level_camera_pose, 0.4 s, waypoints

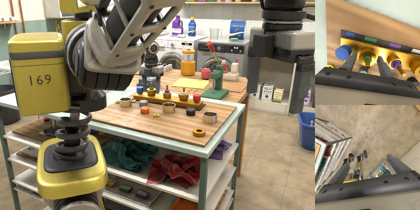R 213 168 511, 0 100 0, 33 0 -95, 110. L -31 415 1363, 0 100 0, 91 0 -42, 59. Base. Camera 482, 0 34 94, 100 0 0
R553542378500600500533500405110 L492604591500600500591500458059 B500500500

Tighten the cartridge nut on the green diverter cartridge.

L492604591500600500591500541059
